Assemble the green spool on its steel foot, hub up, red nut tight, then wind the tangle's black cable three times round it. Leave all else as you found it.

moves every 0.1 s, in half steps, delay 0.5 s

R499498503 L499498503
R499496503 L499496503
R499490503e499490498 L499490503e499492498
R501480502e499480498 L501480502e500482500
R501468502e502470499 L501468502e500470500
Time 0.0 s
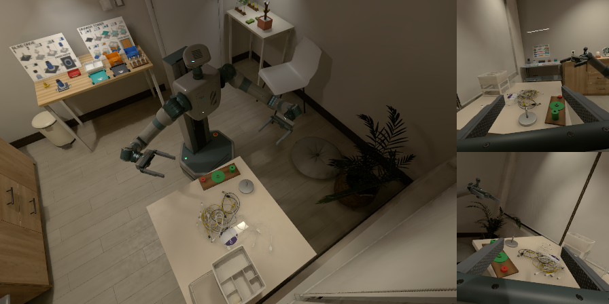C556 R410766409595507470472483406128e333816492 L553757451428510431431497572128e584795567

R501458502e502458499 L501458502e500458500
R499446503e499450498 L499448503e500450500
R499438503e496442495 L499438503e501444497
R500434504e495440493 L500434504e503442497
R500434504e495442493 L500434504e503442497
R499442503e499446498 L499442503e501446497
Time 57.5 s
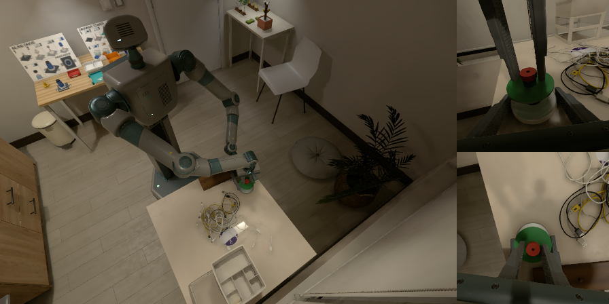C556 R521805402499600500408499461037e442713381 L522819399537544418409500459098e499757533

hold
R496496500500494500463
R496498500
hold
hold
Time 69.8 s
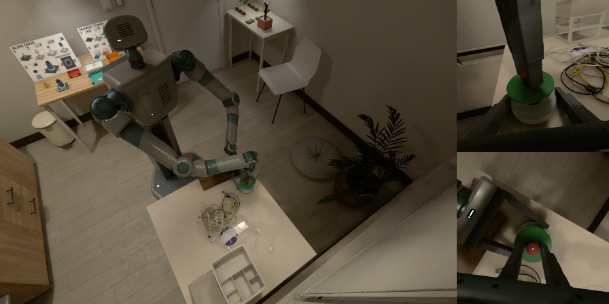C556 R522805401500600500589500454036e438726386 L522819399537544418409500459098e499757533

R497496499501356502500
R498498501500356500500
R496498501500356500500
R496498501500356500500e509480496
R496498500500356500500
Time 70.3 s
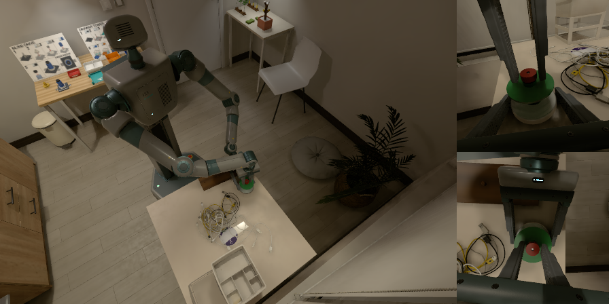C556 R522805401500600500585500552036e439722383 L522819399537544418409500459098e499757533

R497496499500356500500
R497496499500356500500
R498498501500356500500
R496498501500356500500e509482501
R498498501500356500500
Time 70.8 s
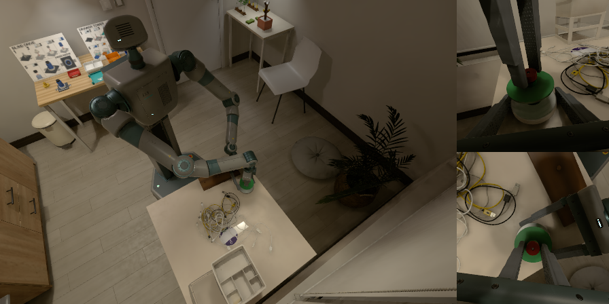C556 R522805402500600500509500600036e440719382 L522819399537544418409500459098e499757533

R498496501500356500500
R496498500500356500500
R496498500500354500500
R497496499500354500500e507486502
R498496501500356500500
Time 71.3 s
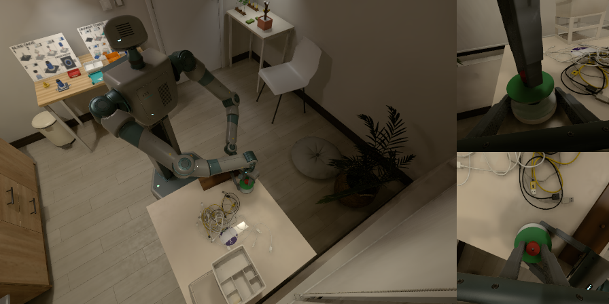C556 R522805402500600500414500550036e442715381 L522819399537544418409500459098e499757533

R497496499500356500500
R496498501500364500500
R497498499500402500500
R497498499500446500500
hold
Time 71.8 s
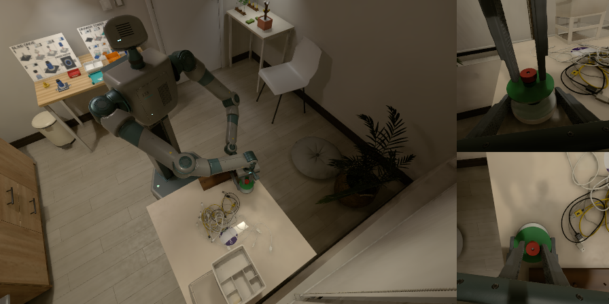C556 R522805401500600500413500451036e443712380 L522819399537544418409500459098e499757533

R496498501502494499463
hold
hold
hold
R496498501500508500500
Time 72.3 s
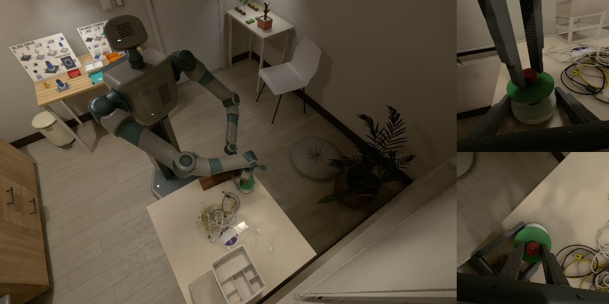C556 R522805401500600500468500405036e443711380 L522819399537544418409500459098e499757533

R496498501500546500500e502498506
R496498501500590500500
R496498501500624500500
R496498501500638500500
R496496501500642500500e498510507
R496496501500644500500
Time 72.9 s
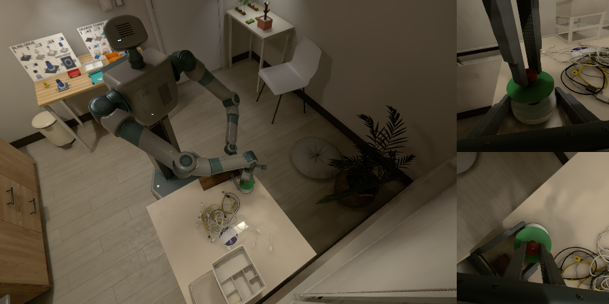C556 R522805401500600500467500406028e443711380 L522819399537544418409500459098e499757533

R498496501500644500500
R498496501500644500500
R498496501500644500500e499510509
R498496501500644500500
R498496501500644500500
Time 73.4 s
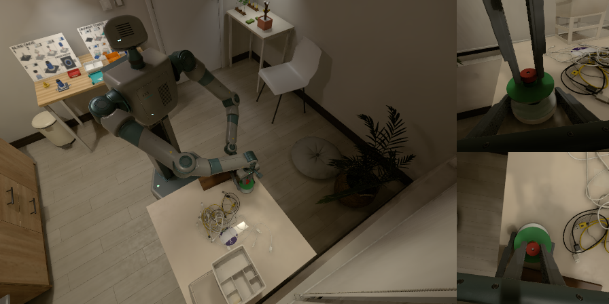C556 R522805401500600500406500466028e442713380 L522819399537544418409500459098e499757533

R498496501500644500500
R498496501500644500500e498512511
R498496501500644500500
R498496501500646500500
R498496501500646500500
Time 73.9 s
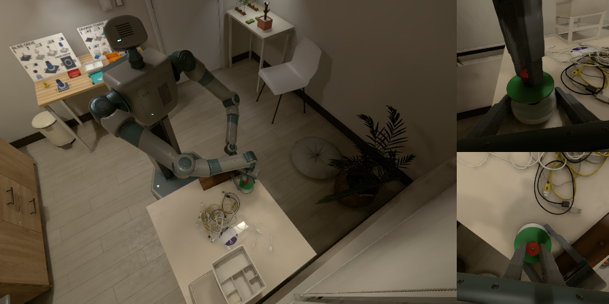C556 R522805401500600500422500563028e441716381 L522819399537544418409500459098e499757533

R498496501500644500500e498514511
R497496499500644500500
R497496499500644500500
R497496499500646500500
R497496499500646500500e499514515
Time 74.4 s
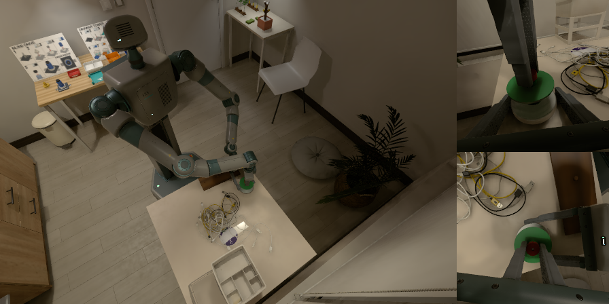C556 R522805401500600500515500599028e440719382 L522819399537544418409500459098e499757533

R497496499499646498500
R497496499499646498500
R496496501500646500500
R498496501500648500500e501516519
R498498501500640500500
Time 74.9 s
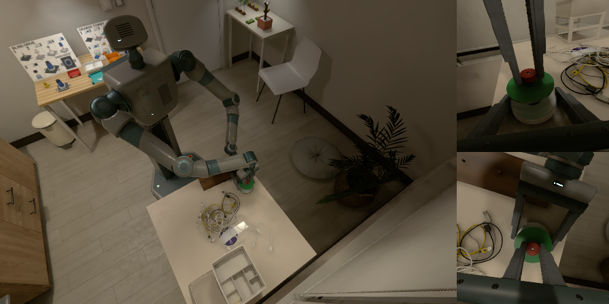C556 R522805402500600500592500539028e439723384 L522819399537544418409500459098e499757533

R498498501500600500500
R497498499500556500500
hold
hold
hold
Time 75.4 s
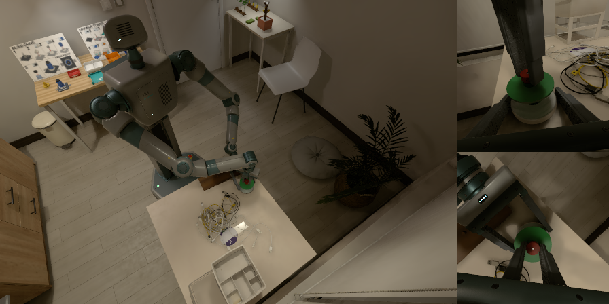C556 R522805401500600501581500441030e438727387 L522819399536544418408500460098e500756533

hold
R497498499500502500512 L497498499500498500529
hold
hold
hold
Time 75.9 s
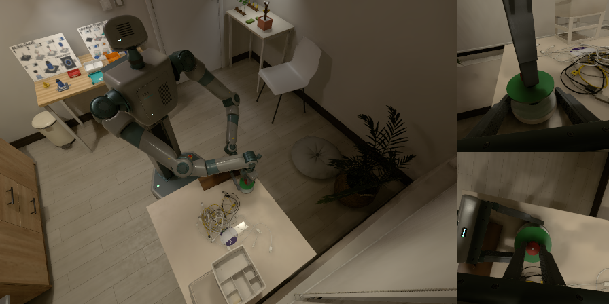C556 R522804401500600501557501418028e438728388 L522819399536544418409500460098e500756533

R496484501499486498500
R496460501499462498500
R492440495497434499500
R485430484497416497500e491466448
R471440468493402492497 L495488508
R458460456491394488500 L487470522
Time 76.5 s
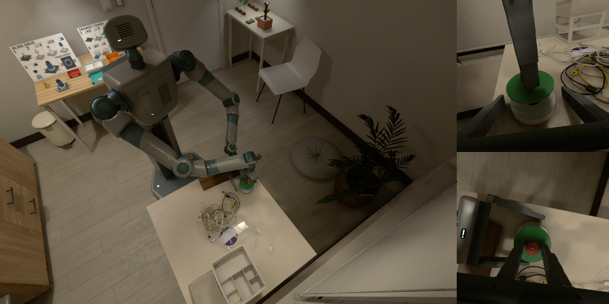C556 R522805401500600501556501417040e438728387 L522819399537544418409500459127e499757533

R447482445489384487496 L482444532
R442494439484378487500e425490400 L483418534
R442496437478372487500e424480401 L486392525
R442498437474368488500e423472405 L488376513500498500500
R440498439470366490495e423466412 L480380497500492500485
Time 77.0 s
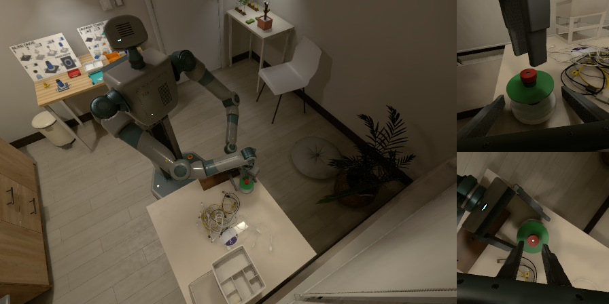C556 R519793398504600498590496456037e433724375 L522818400537544418409500459127e500756535

R440500437467364491500e423460416 L462396480503480501500
R440498437461360493500 L445428468503468503483
R440500437455358496500 L431462460504458505500
R442498437452358497496 L428488457504454505484
R440498439447360497500e431438437 L426504458506452504500
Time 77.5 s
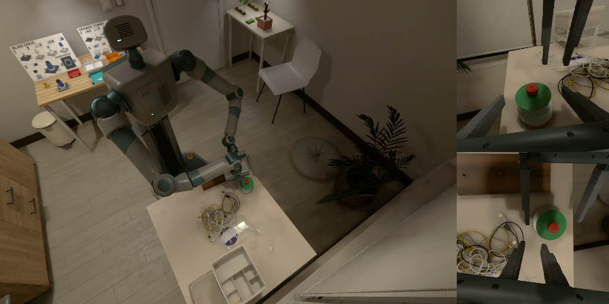C556 R508792386518598493589487544030e416720355 L519799405538544419409500458125e508747541

R442496439444360498500 L424508458506452504484
R442496439438362500500 L423510461506452504500
R442498439434366500496 L421510462504452505483
R443498440432368500500e439432459 L421512462504450505500
R441498441428372502500e443432464 L431532464504456505494
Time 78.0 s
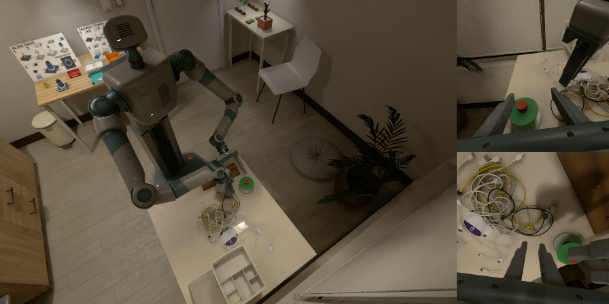C556 R497792373532594489510509599026e400710339 L508788398555547431422499437079e498759522

R443496440426376503500e445430468 L448564471503466503500
R441496441423382501496e445442474 L471586481503478501500
R444496442423388501500e442450477 L489590489
R444496442423394501500e433468481 L500568496
R444496442423400501500e417492485 L503540501
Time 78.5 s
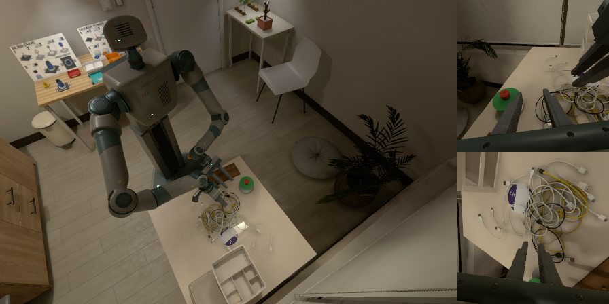C556 R485792360546587485428547552022e386696329 L493791390573552455447499415040e473769496

R441496441423408500496e403508488
R441496441423416500500e398516492
R443496445426422498500e409514496
R448494449431430499500e414510499
R459496460444446500500e428514502
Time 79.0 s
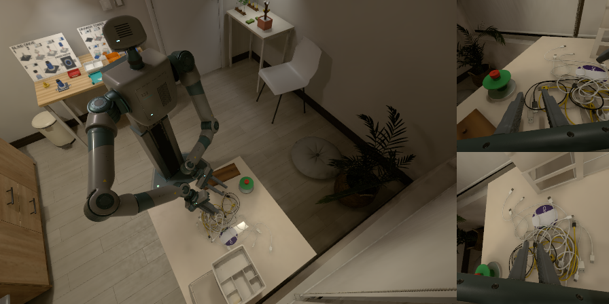C556 R473792347559579483424548457018e372687325 L488806386578553465459500409040e463771490

R476496477465468498500e454512503 L501498502500498500500
R490496491485486499497e479508502
R497498499e494502500
Re500502500
hold
